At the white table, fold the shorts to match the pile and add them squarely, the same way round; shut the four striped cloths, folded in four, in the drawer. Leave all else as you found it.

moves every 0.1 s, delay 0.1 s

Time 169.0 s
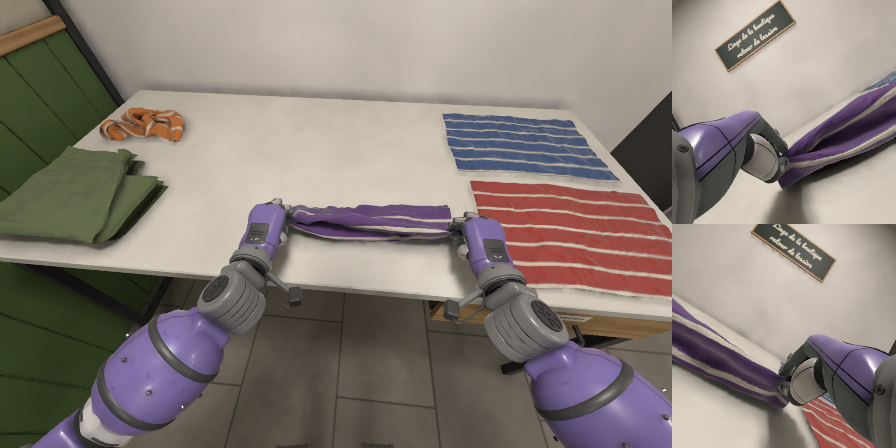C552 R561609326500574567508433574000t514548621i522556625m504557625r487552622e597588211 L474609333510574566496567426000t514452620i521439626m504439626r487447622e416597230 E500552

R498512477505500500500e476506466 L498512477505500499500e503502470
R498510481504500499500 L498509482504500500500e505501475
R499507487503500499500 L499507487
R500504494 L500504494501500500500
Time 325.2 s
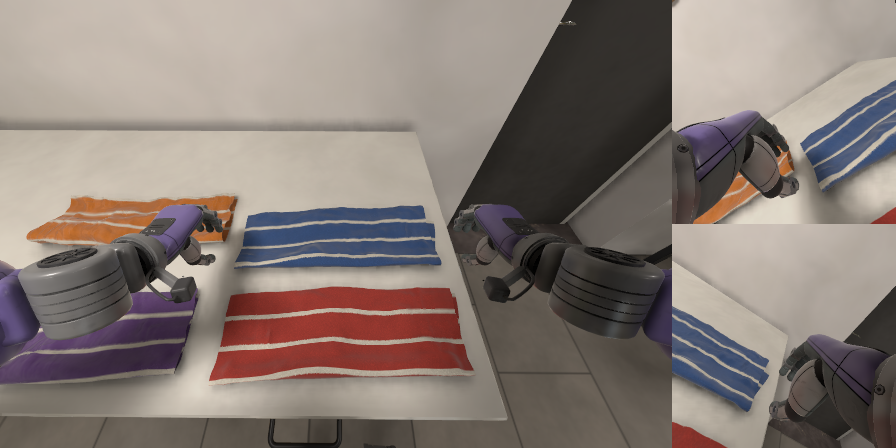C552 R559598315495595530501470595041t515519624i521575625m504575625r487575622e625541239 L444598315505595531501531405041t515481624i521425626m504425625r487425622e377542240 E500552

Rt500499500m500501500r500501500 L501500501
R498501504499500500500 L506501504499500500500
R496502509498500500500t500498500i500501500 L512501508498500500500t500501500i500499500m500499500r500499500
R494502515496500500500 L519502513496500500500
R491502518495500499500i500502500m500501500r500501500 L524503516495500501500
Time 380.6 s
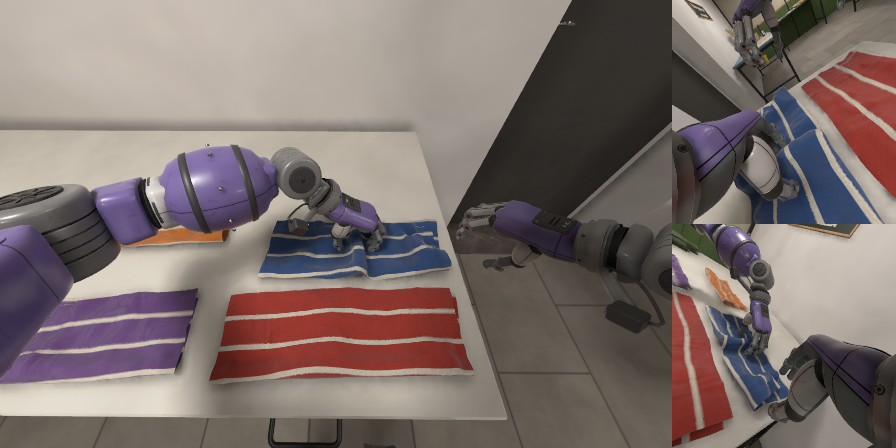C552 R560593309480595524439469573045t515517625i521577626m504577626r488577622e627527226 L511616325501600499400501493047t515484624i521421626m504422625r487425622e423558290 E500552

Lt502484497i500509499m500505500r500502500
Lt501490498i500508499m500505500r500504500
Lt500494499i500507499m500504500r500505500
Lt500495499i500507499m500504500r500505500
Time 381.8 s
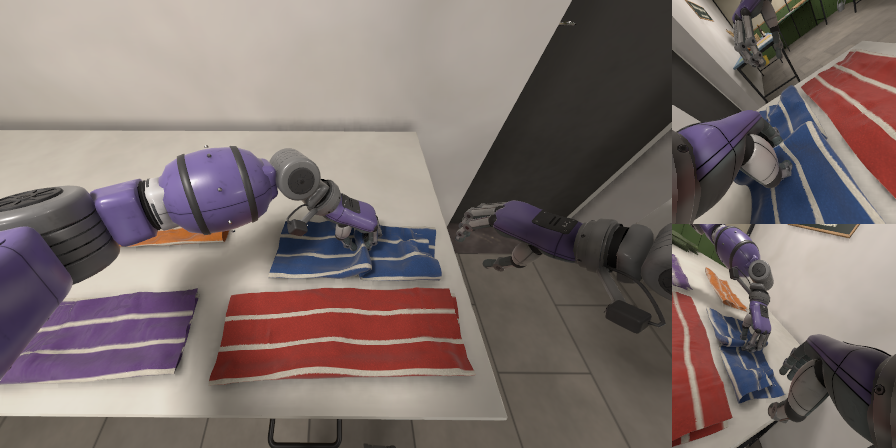C552 R560593309480595524439469573045t515517625i521577626m504577626r488577622e627527226 L511617325502600499400502493004t516457620i521440623m504436623r487437622e423558290 E500552

Lt500495499i500504499m500502500r500502500
Lm500503500
L500502500i500505499r500502500
Lt501494498m500503500
Li500506499r500502500
L499502500m500503500
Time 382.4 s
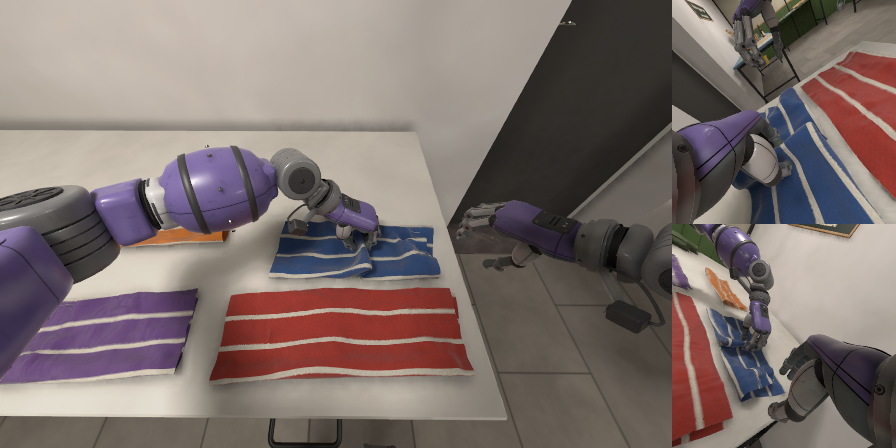C552 R560593309480595524439469573045t515517625i521577626m504577626r488577622e627527226 L511617325502600499400502493002t516457621i521441624m504440624r487441622e423558290 E500552

Lt501493497m500503499
Lt501492497i500506498r500502500
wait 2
L499499500
L499494500m500502500
L500488500
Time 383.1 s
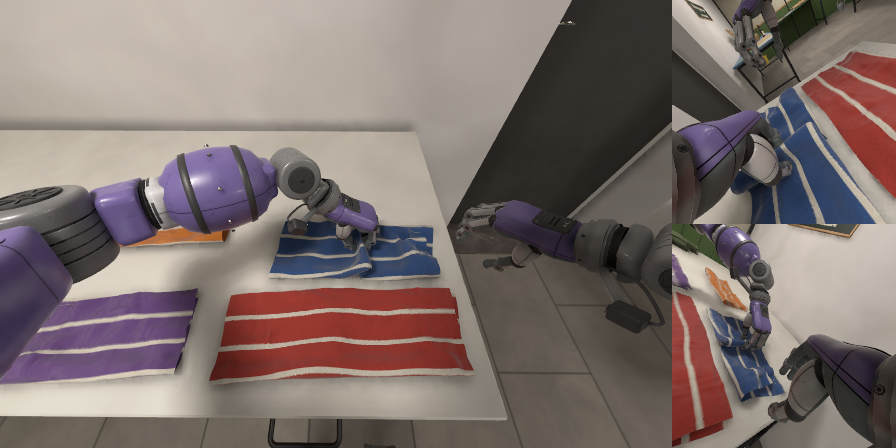C552 R560593309480595524439469573045t515517625i521577626m504577626r488577622e627527226 L511616325501600498400501493001t516457621i521442624m504441624r487443622e423558290 E500552

L501484500i500507498
L500482500t500492497m500502499r500501499
L500481500
L500482500t500491497i499507498m500503499e497488504
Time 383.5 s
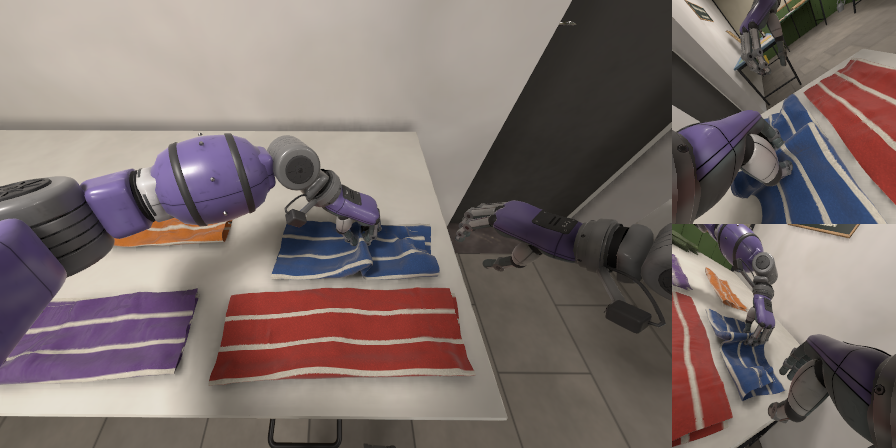C552 R560593309480595524439469573045t515517625i521577626m504577626r488577622e627527226 L511610325501600498400501493001t516457622i521442624m504441624r487443622e422555290 E500552

L500483499
L500482500r500501500
L500482500t501490496
L500482500i500508497
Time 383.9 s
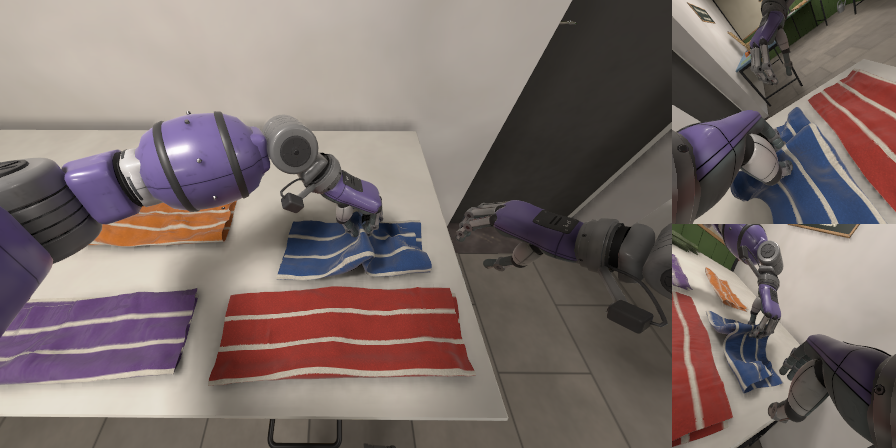C552 R560593309480595524439469573045t515517625i521577626m504577626r488577622e627527226 L511602325501600498400501493000t516457622i521442625m504442624r487444621e421550292 E500552

L500484500
L500486501
L500490500
L500495500
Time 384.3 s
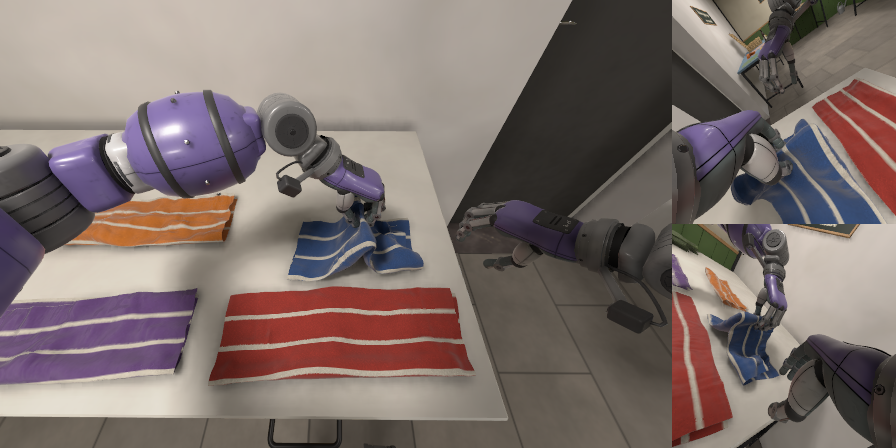C552 R560593309480595524439469573045t515517625i521577626m504577626r488577622e627527226 L511595325501600499400501493000t516457622i521442625m504442624r487444622e420547292 E500552

L500498500
hold
hold
hold
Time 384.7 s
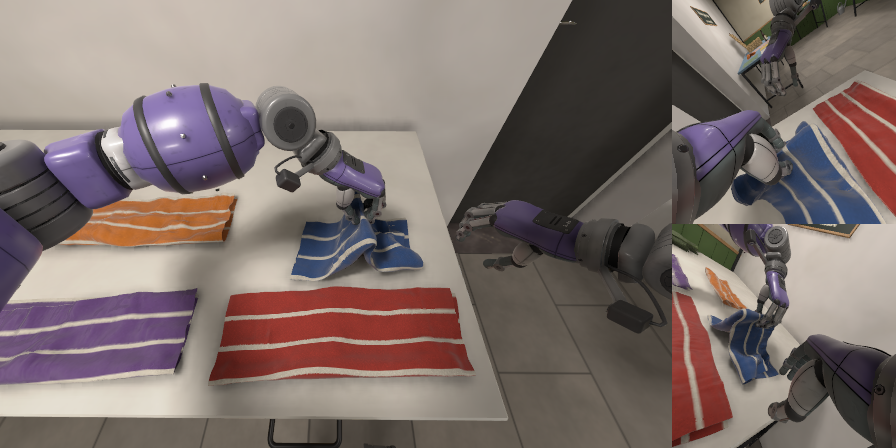C552 R560593309480595524439469573045t515517625i521577626m504577626r488577622e627527226 L511593325501600498400501493000t516457622i521442625m504442624r487444622e420547293 E500552

L500496500
L500491499
L499484499501501499500
L498480499
L498479500500501499500
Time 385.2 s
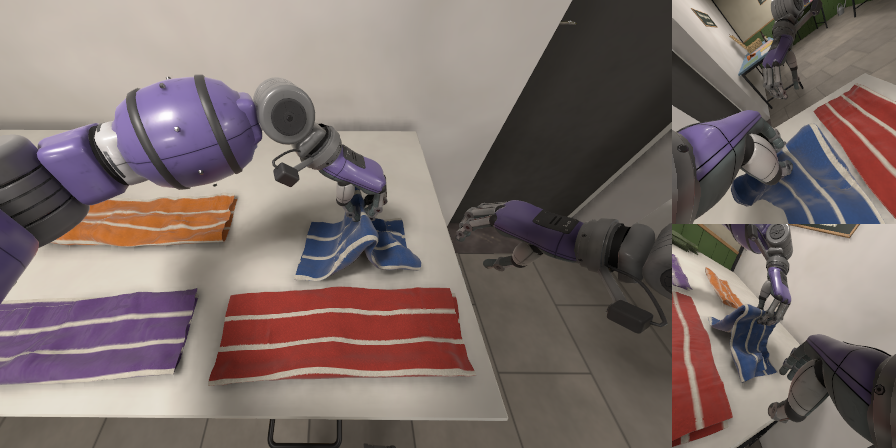C552 R560593309480595524439469573045t515517625i521577626m504577626r488577622e627527226 L511589324502600499400502494000t516457622i521442625m504442624r487444622e420545293 E500552

L499478499500501498500e497488501
L499478499
L499479499500501499500
L499479499501501499500
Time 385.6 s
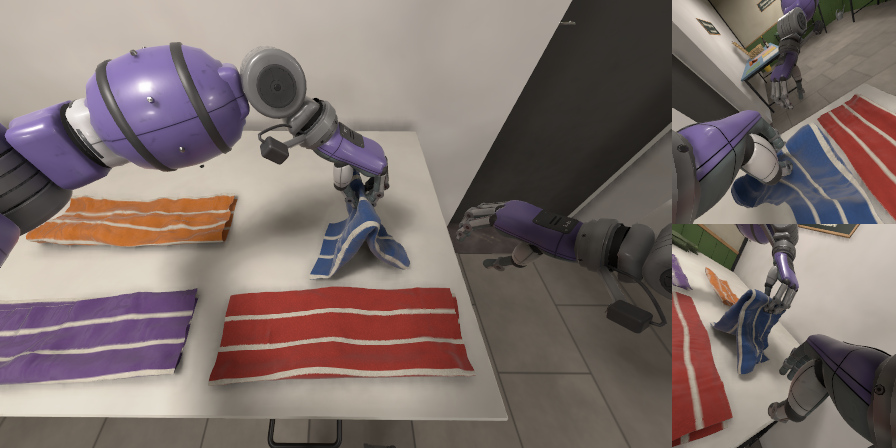C552 R560593309480595524439469573045t515517625i521577626m504577626r488577622e627527226 L510580324504600500400504495000t516457622i521442625m504442624r487444621e418541293 E500552

L498478499501501498500
L494480497500502498500
L489483494
L487485493500502498500
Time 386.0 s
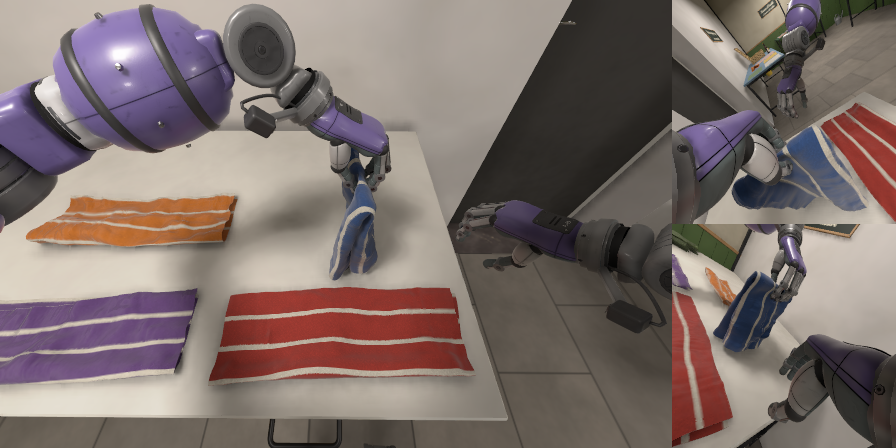C552 R560593309480595524439469573045t515517625i521577626m504577626r488577622e627527226 L509571323506600500400506497000t516457622i521442625m504442624r487444621e417537293 E500552

L487485493500502498500
L489488494
L493491496500501499500
L497495498
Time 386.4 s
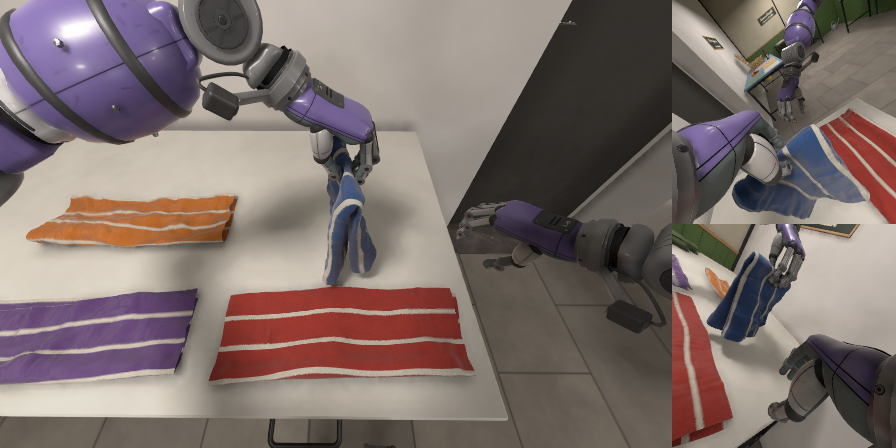C552 R560593309480595524439469573045t515517625i521577626m504577626r488577622e627527226 L504565320508600500400508499000t516457622i521442625m504442624r487444621e412536290 E500552

hold
hold
hold
hold
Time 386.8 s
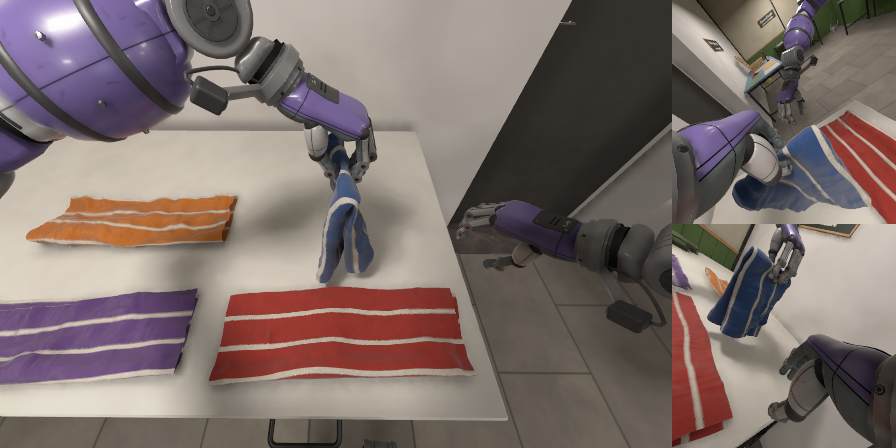C552 R560593309480595524439469573045t515517625i521577626m504577626r488577622e627527226 L503564320509600500400509500000t516457622i521442625m504442624r487444621e411536290 E500552

hold
hold
hold
B498502498
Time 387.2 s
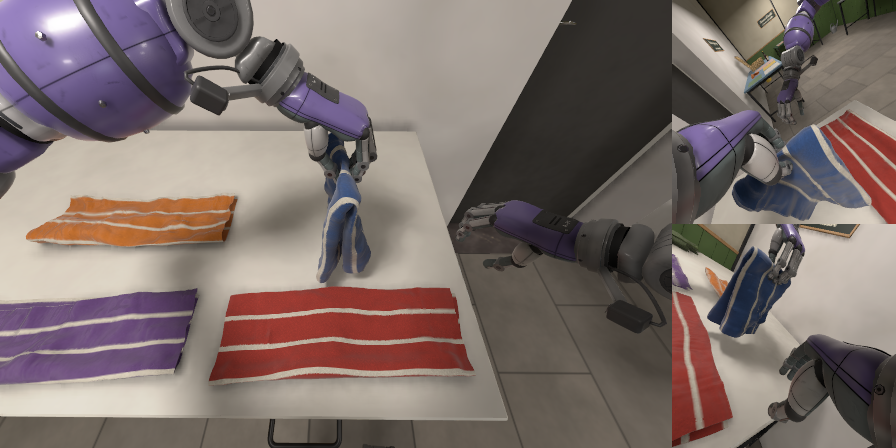C552 R560593309480595524439469573045t515517625i521577626m504577626r488577622e627527226 L503564320509600500400509500000t516457622i521442625m504442624r487444621e411535290 E500552

B495506494
B492510489
B490513485
B488516482
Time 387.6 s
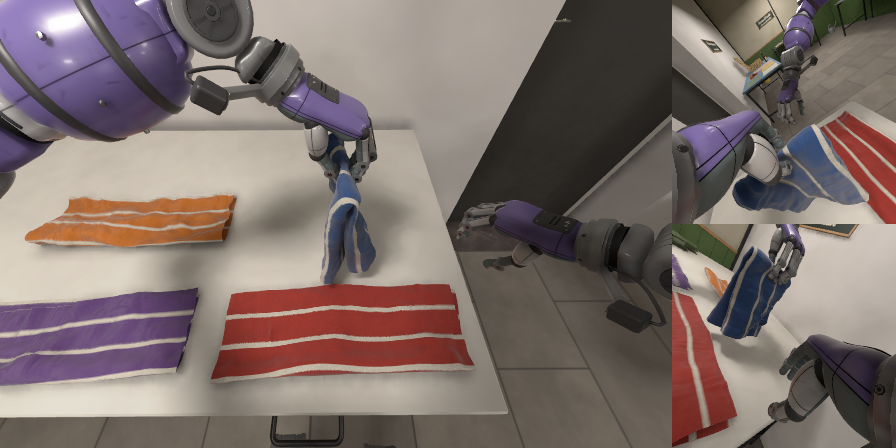C552 R560593309480595524439469573045t515517625i521577626m504577626r488577622e627527226 L503564320509600500400509500000t516457622i521442625m504442624r487444621e411535289 E500552

B485520479
B482523475
B480526472
B479529470
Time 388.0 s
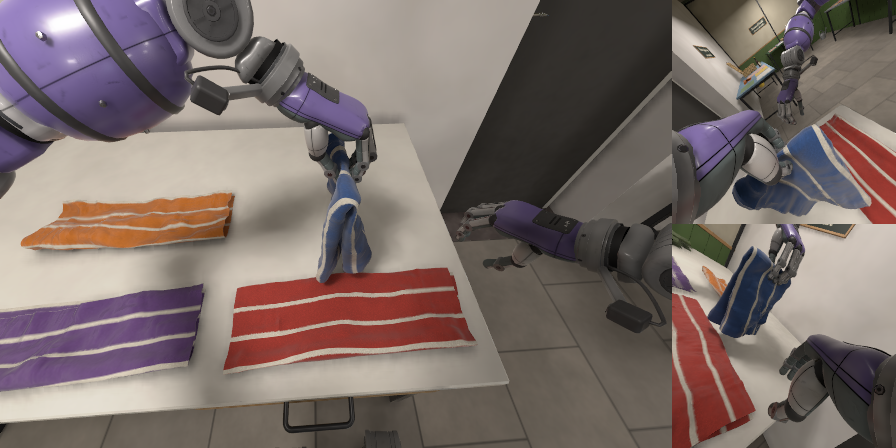C552 R560593309480595524439469573045t515517625i521577626m504577626r488577622e627527226 L503564320509600500400509500000t516457622i521442625m504442624r487444621e411535289 E500552

B477531467
B475533465
B474535462
B473537460
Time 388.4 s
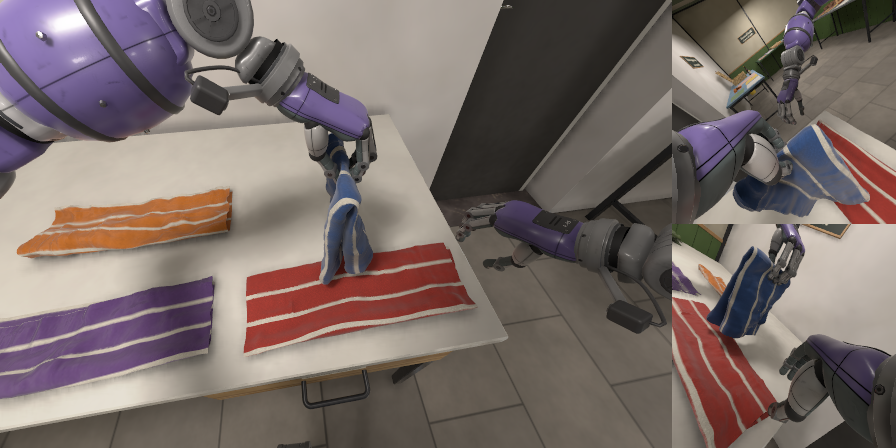C552 R560593309480595524439469573045t515517625i521577626m504577626r488577622e627527226 L503564320509600500400509500000t516457622i521442625m504442624r487444621e411535289 E500552

B472538459
B471540458
B470540458
B470540458
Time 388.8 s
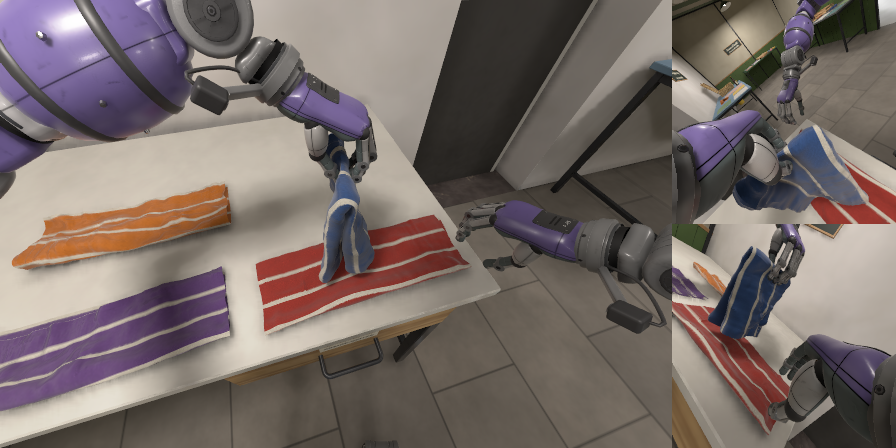C552 R560593309480595524439469573045t515517625i521577626m504577626r488577622e627527226 L503564320509600500400509500000t516457622i521442625m504442624r487444621e411535290 E500552

B471540457
B472538458
B471539458
B472538460
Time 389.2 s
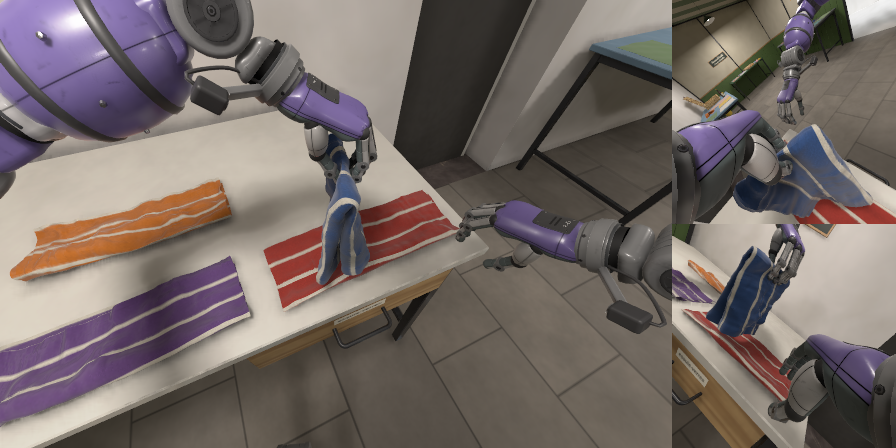C552 R560593309480595524439469573045t515517625i521577626m504577626r488577622e627527226 L503564320509600500400509500000t516457622i521442625m504442624r487444621e411535290 E500552

B473536462
B475534463
B476533465
B477530468
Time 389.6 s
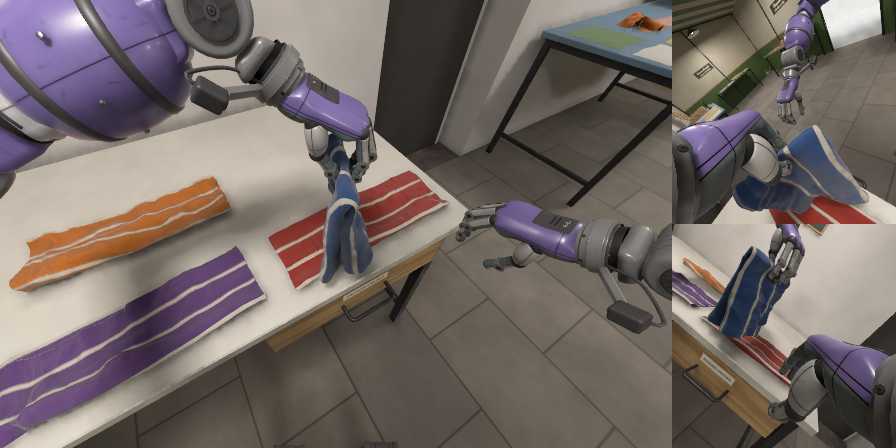C552 R560593309480595524439469573045t515517625i521577626m504577626r488577622e627527226 L503564320509600500400509500000t516457622i521442625m504442624r487444621e411536290 E500552

B479527470
B482524474
B484522477
B486518480
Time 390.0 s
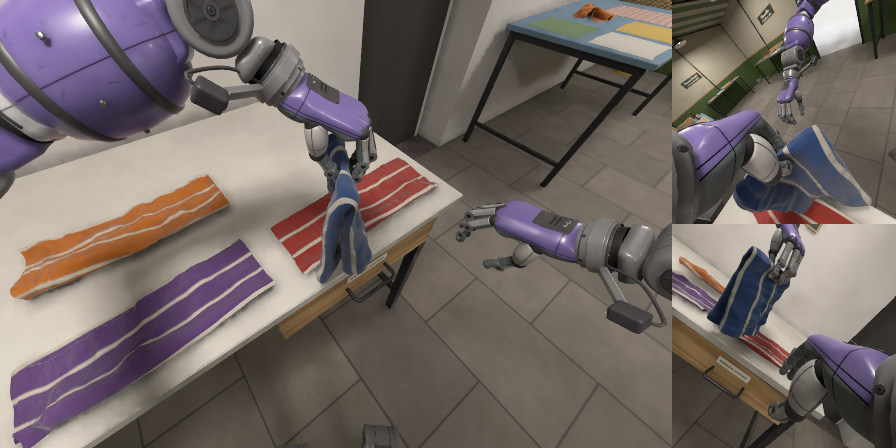C552 R560593309480595524439469573045t515517625i521577626m504577626r488577622e627527226 L503563320509600500400509500000t516457622i521442625m504442624r487444621e411536290 E500552

B488515483
R501500500 B491511488
B494508492
B497504496
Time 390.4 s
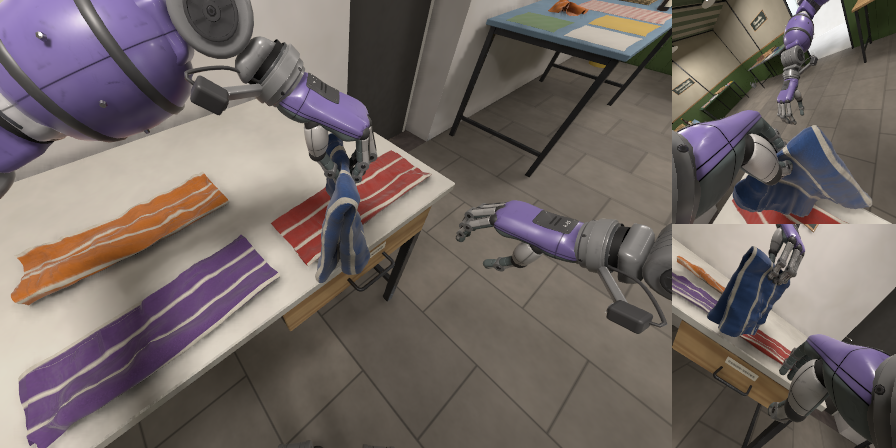C552 R560593309480595524439469573045t515517625i521577626m504577626r488577622e627527226 L503564320509600500400509500000t516457622i521442625m504442624r487444621e411536290 E500552

hold
hold
hold
hold
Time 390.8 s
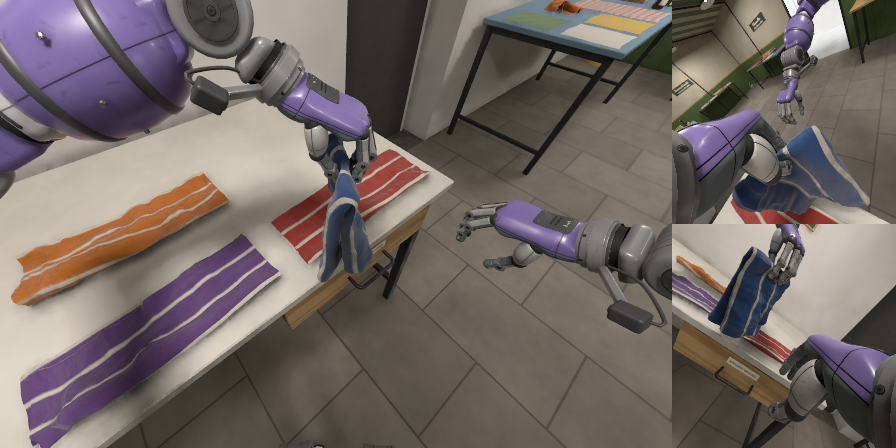C552 R560593309480595524439469573045t515517625i521577626m504577626r488577622e627527226 L503564320509600500400509500000t516457622i521442625m504442624r487444621e411536290 E500552

hold
hold
hold
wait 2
R496506501501500501500t500501500i500499500m500499500
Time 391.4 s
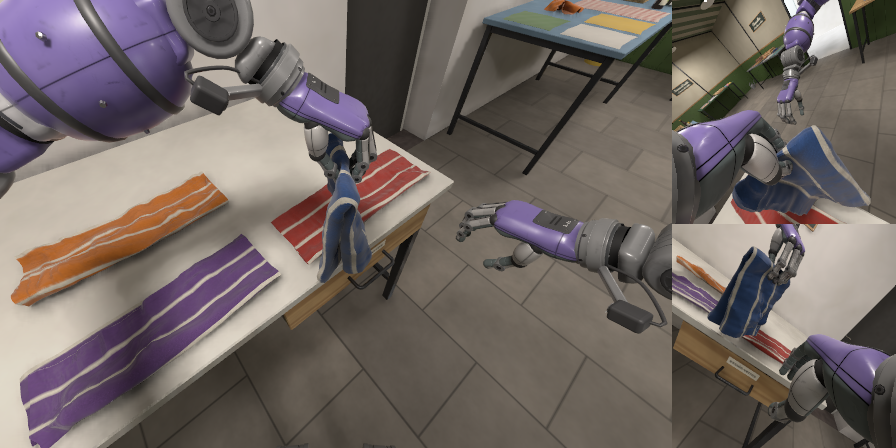C552 R560593309480595524439469573045t515517625i521577626m504577626r488577622e627527226 L503564320509600500400509500000t516457622i521442625m504442624r487444621e411536290 E500552

R491513501503500502500r500499500
R490515501503500503500t500505499i500496499m500498499
R491513501503500503500t500501500i500499500m500499500
R491513500503500502500
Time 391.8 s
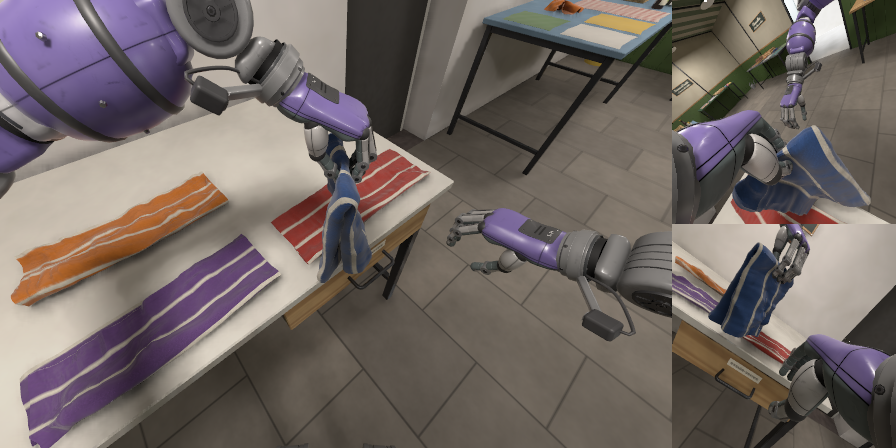C552 R557598309477593527440464572040t515520624i521574625m504575625r488576622e627529228 L503564320509600500400509500000t516457622i521442625m504442624r487444621e411536290 E500552

R491513500503500502500
R491513500503500502500r500499500
R490515500503500503500t500501500i500499500
R489515501503500503500
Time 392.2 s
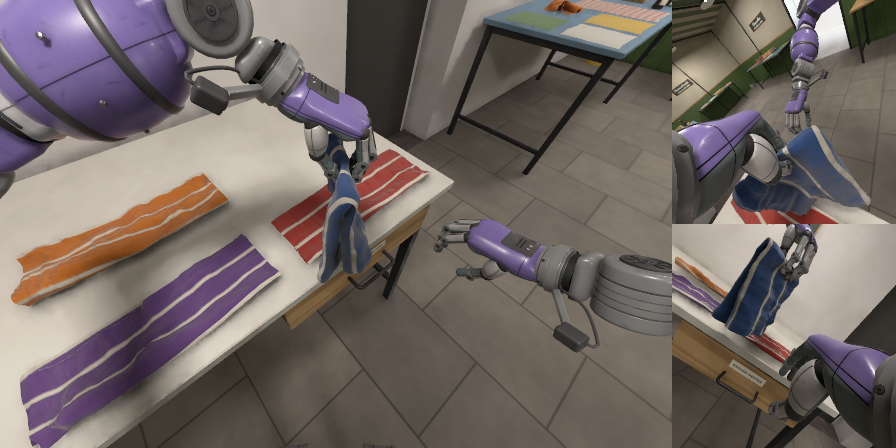C552 R553604309474591531441459570041t515518625i521575626m504575626r488576622e627534232 L503564320509600500400509500000t516457622i521442625m504442624r487444621e411535290 E500552

R488516501504500503500
R486519502504500503500m500499500r500499500
R483524502505500504500
R480528502507500505500t500502500i500498500r500498500e490538504
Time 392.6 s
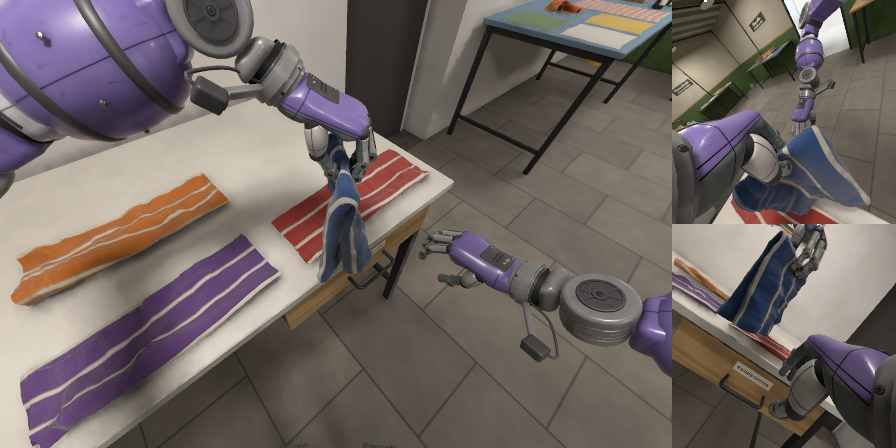C552 R547611310470588536443453567040t515519624i521574626m504574626r488575622e625542235 L503564320509600500400509500000t516457622i521442625m504442624r487444621e411535290 E500552

R478532501507500506500t500506499i500495499m500498499
R479530502507500506500t500501500i500499500m500499500
R479532503506500505500m500499500
R480530507505500503500
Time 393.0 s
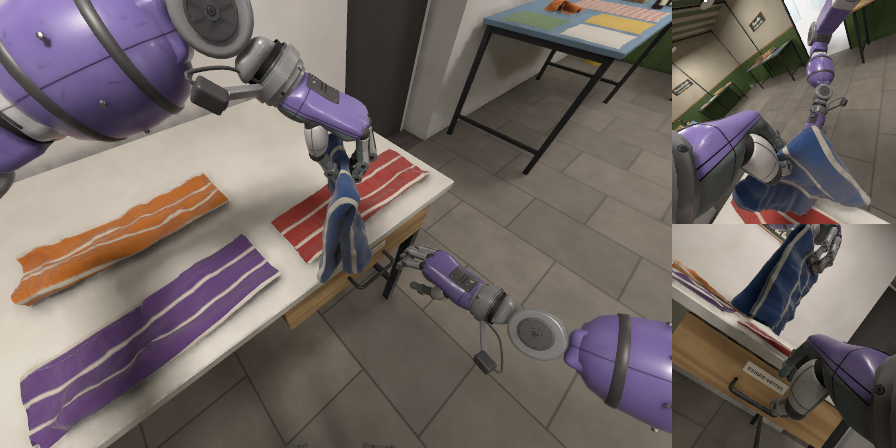C552 R537625311462581544448442562035t515522624i521571625m504573625r488573622e620560235 L503564320509600500400509500000t516457622i521442625m504442624r487444621e411536290 E500552

R482529512
R485528514501500501500
R489522513
R494514509
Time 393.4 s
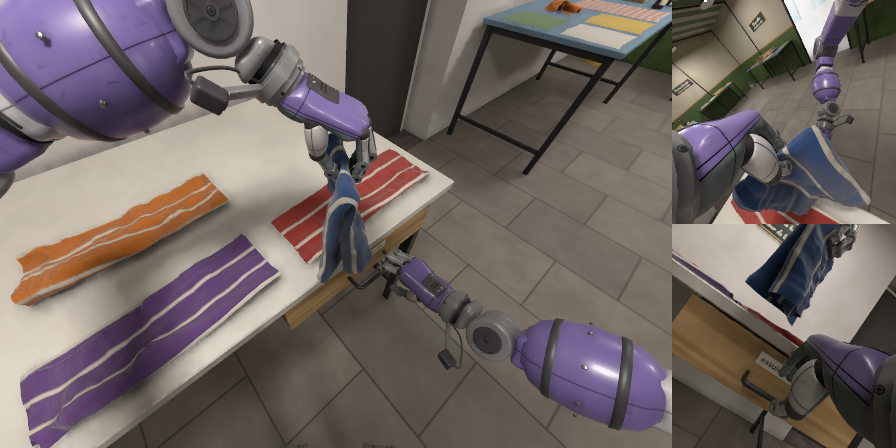C552 R530637316460578547450438560037t515521624i521572626m504573625r488573622e611573239 L503564320509600500400509500000t516457622i521442625m504442624r487444621e411535290 E500552

R497506504
R500501501
hold
hold
R498504502
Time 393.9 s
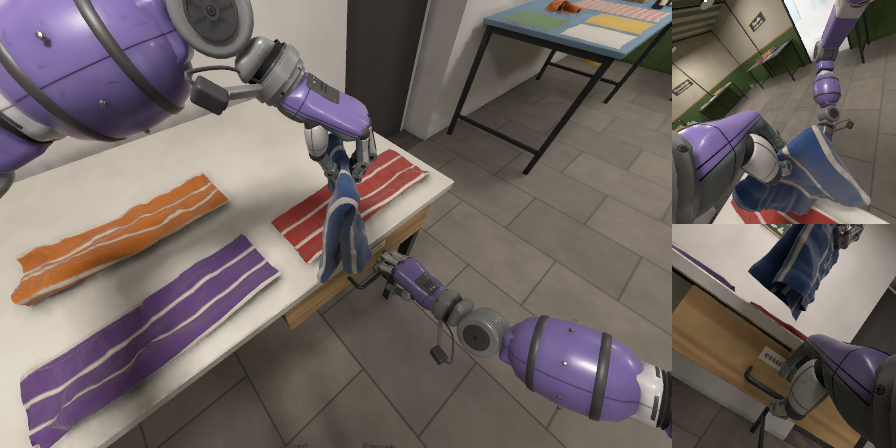C552 R529639318460578547449438560037t515521624i521572626m504573625r488573622e608576241 L503564320509600500400509500000t516457622i521442625m504442624r487444621e411536290 E500552

R496508505
R494512508
R493515509
R493513508
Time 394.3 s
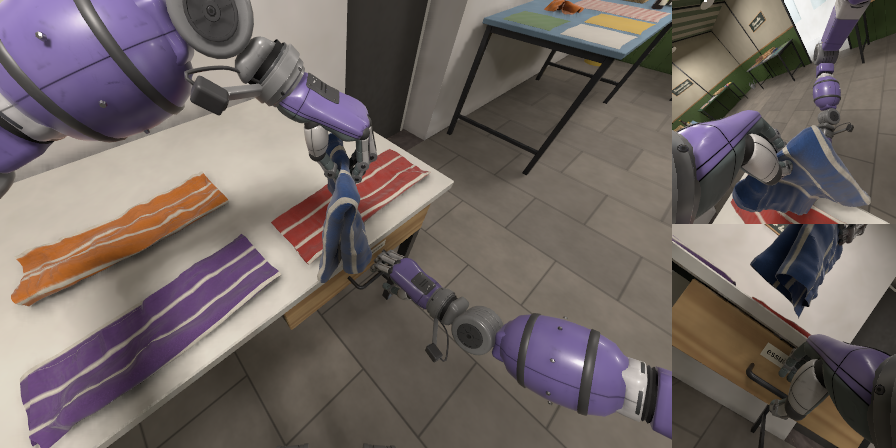C552 R527643320460579547449438560037t515521624i521572626m504573625r488573622e606578244 L503564320509600500400509500000t516457622i521442625m504442624r487444621e411536290 E500552

R495510505
R498505503
hold
hold
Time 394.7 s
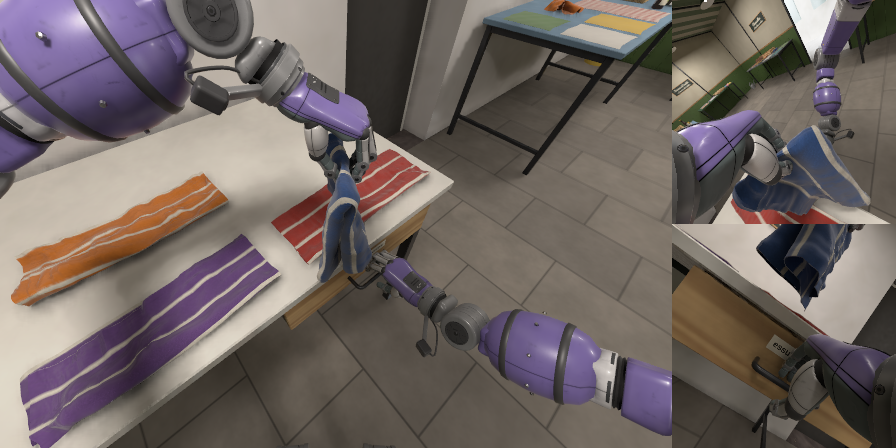C552 R525647323460578547449438560037t515521624i521572626m504573625r488573622e602581247 L503564320509600500400509500000t516457622i521442625m504442624r487444621e411535290 E500552

hold
Rt500502500i500498500r500498500
Rt500508499i500495499m500498500
Rt500504500i500496500m500495500r500496500
Rt500509498i500494499m500497499
Rt500499500i500499500m500498500
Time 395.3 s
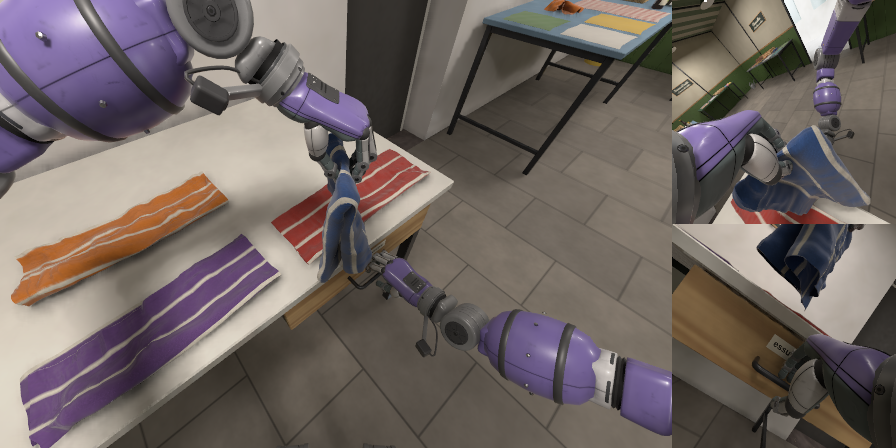C552 R525647323460579547449438560028t515526624i521569625m504571625r488571622e602581247 L503564320509600500400509500000t516457622i521442625m504442624r487444621e411536290 E500552

Rt500506499i500496499m500498500r500499500
Rt501513497i500493498m500496499r500496500
Rt500500501i500499501m500496500
Rt500504499i500498500m500497500
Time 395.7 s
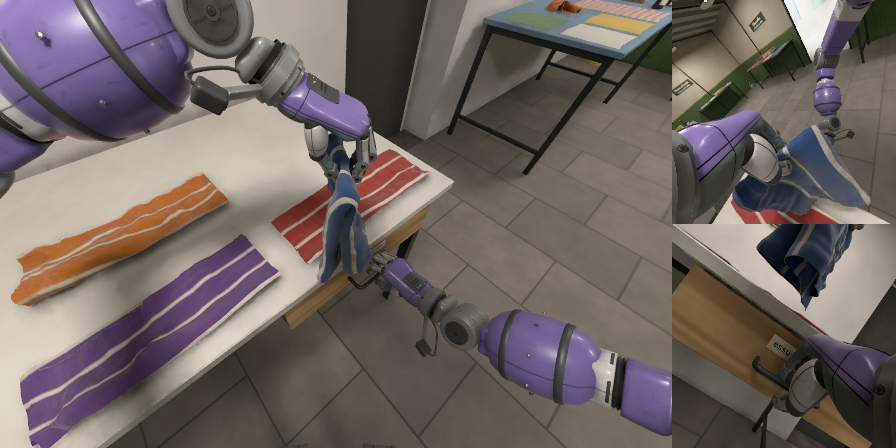C552 R525647323460579547449438560016t516533623i521563624m504567625r488568622e602581247 L503564320509600500400509500000t516457622i521442625m504442624r487444621e411536290 E500552

Rt499493502i500503501m500500501
Rt500497501i500501500r500497500
Rt500506498i500496499m500498499
Rt500500501i500499500m500498500
Rt500504499i500499500m500498500
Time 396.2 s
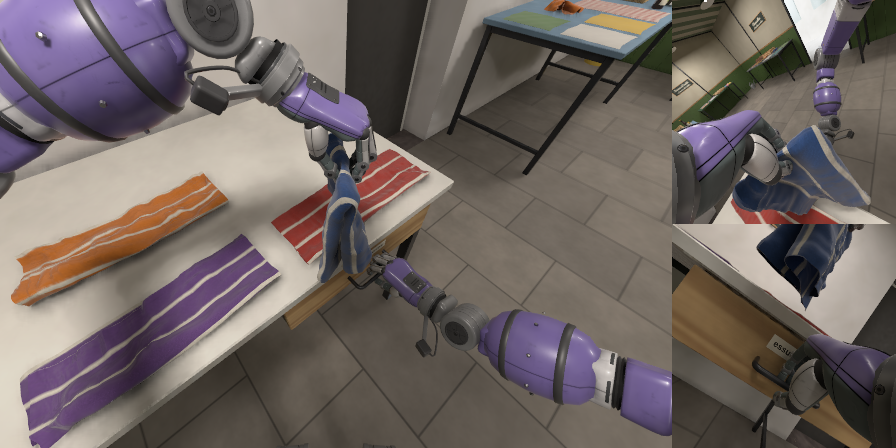C552 R525647323460579547449438560012t515535623i521561624m504564625r488563622e602581247 L503564320509600500400509500000t516457622i521442625m504442624r487444621e411536290 E500552

Rt502515495i499493498m500495499
Rt500501500i500501500m500499500
Rt500505498i500497499m500498499r500496500
Rt502515494i500493497m500496498
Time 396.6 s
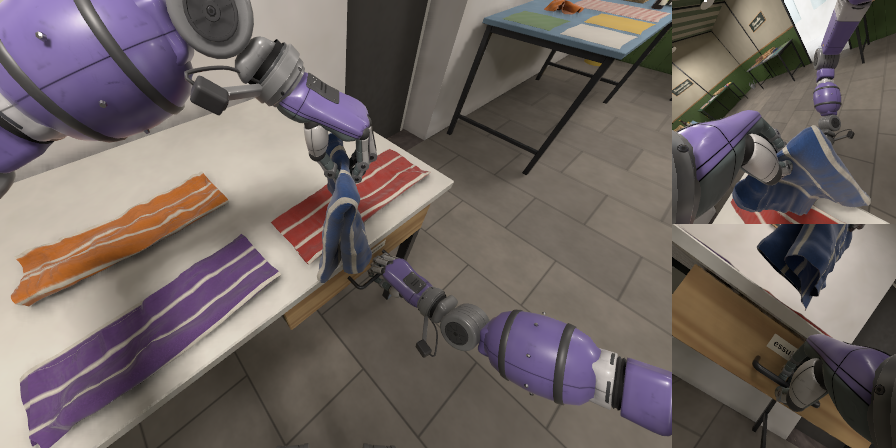C552 R525647322460579547449438560006t516539622i521559624m504561624r488562622e602581247 L503564320509600500400509500000t516457622i521442625m504442624r487444621e411536290 E500552

Rt503527487i499484494m500492497
Rt503524488
Rr500497500
Rt503520491
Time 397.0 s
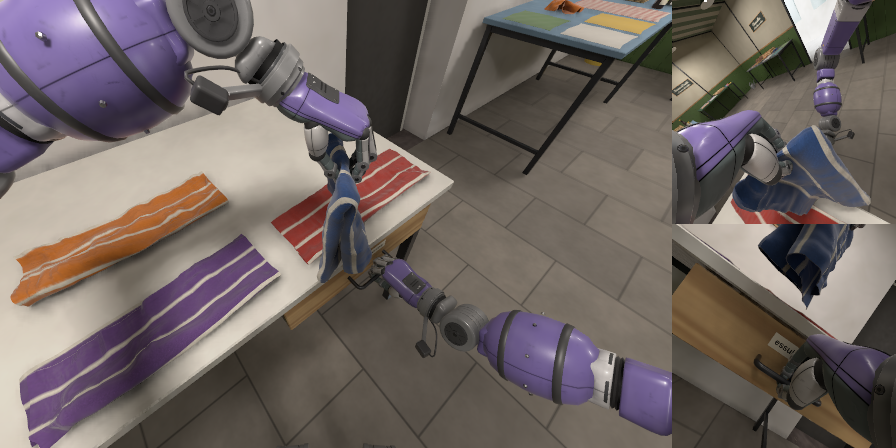C552 R525648322460579547449438560000t516545621i520555623m504555623r488558622e602581246 L503564320509600500400509500000t516457622i521442625m504442624r487444621e411535289 E500552

Rt503520490i500488495m501497499
Rt503522489i500487495
Rt504524488i500486495m500496499r500495498
Rt504525487
Ri500486494m500496499
Rt504527486m500496498
Ri500486494
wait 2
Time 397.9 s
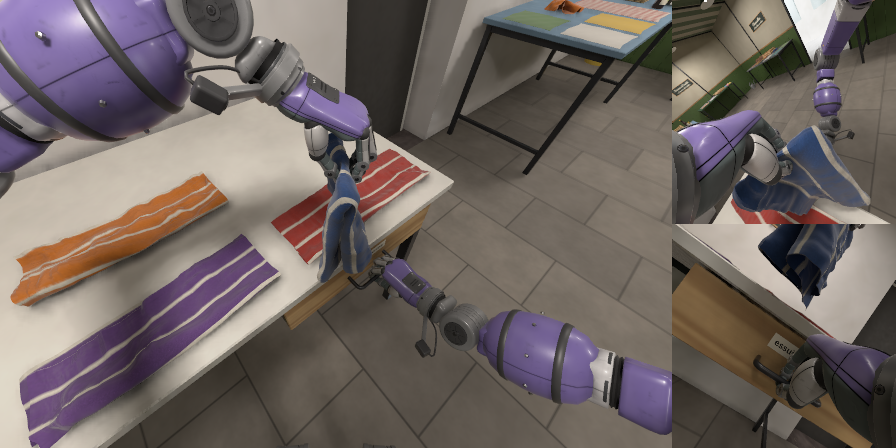C552 R525648322460579547449438560000t516544622i521553624m504553623r487555621e602581247 L503564320509600500400509500000t516457622i521442625m504442624r487444621e411535289 E500552

R504497495m501497499
R508497491
R513497484m500495497r501495498
R518497478
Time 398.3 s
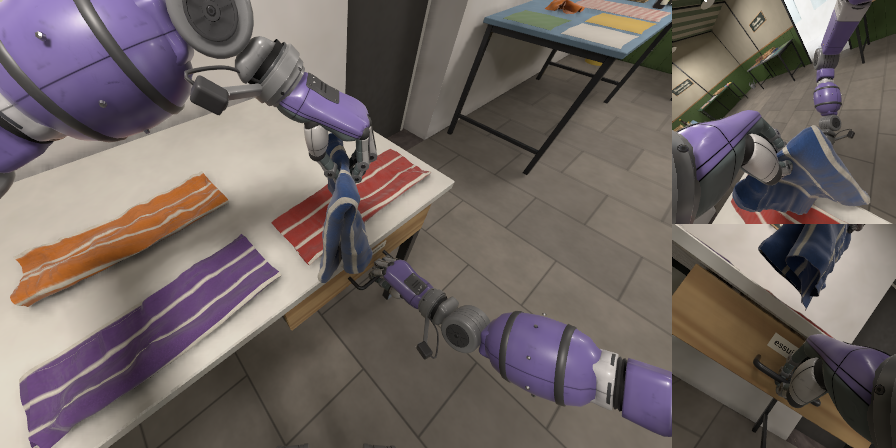C552 R526648321460578547450438560000t516545622i522555624m505554624r487557622e603581246 L503564320509600500400509500000t516457622i521442625m504442624r487444621e411535289 E500552

R521497474
R521497474
R521497475
R521496475
